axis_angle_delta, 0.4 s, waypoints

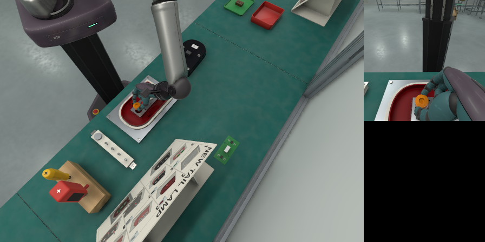R 370 105 66, 5 -57 -82, -99 -10 1, 13, tips 15 28 124, 15 66 125, 6 45 63, -10 43 56, -22 41 51. Base. Camera 773 98 753, -34 18 -92, 47 88 0

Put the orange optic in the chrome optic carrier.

position: 0.0 -0.1 -1.2; rotation: -0.02 0.00 1.00 6.6; gripper: 0.0; thumb: 0.1 0.8 -0.2; index: 0.1 -0.8 -0.2; middle: 0.0 0.0 0.0; ring: 0.0 -0.1 0.0; little: 0.0 0.0 0.0
base: 0.0 0.0 0.0
